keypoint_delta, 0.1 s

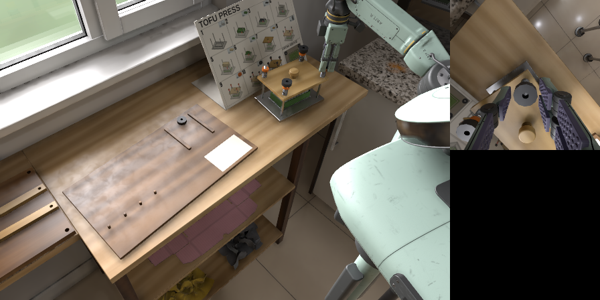R 324 703 970, 0 100 0, -3 0 -100, 39. Base. Camera 864, 0 76 65, 100 -1 0

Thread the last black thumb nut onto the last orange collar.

R490474497500500500500500500 B500500500
